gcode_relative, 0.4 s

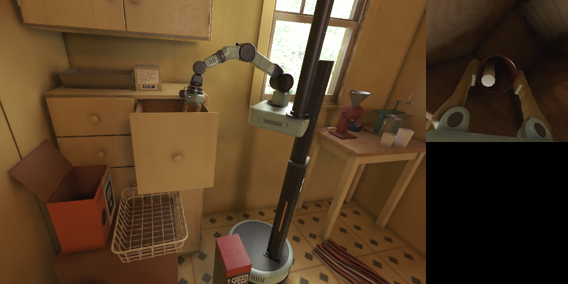R 350 306 1034, 5 20 -98, 97 -22 0, 67. Camera -163 990 1326, 45 -79 -41, -85 -52 6

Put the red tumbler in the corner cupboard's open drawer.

G91 G1 X8.0 Y8.9 Z-98.0 A0.0 B0.0 C0.0 S63.8
